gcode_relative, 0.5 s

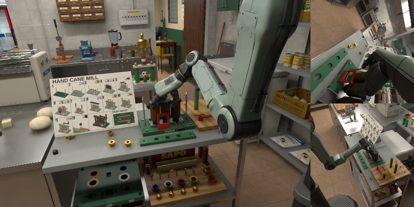R 545 -116 120, 37 -20 -91, 48 87 1, 45, tips 19 12 148, 19 100 150, 8 52 89, -13 48 79. Camera -122 492 515, 71 -59 -39, -66 -75 -5

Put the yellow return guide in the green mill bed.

G91 G1 X-46.3 Y-95.2 Z12.7 A3.5 B6.1 C0.2 S45.3
